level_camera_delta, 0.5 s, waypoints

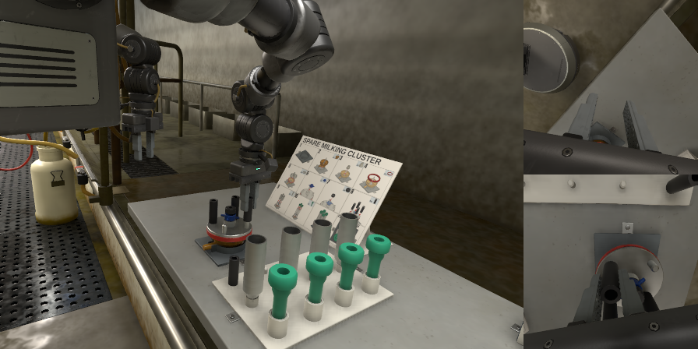R -10 331 820, 0 100 0, -67 -1 -74, 21. L -327 246 944, 0 100 0, 45 0 89, 35. Base. Camera 460, 2 29 96, 100 -7 0

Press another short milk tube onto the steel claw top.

R500533500501501500487 L500500500 B500500500
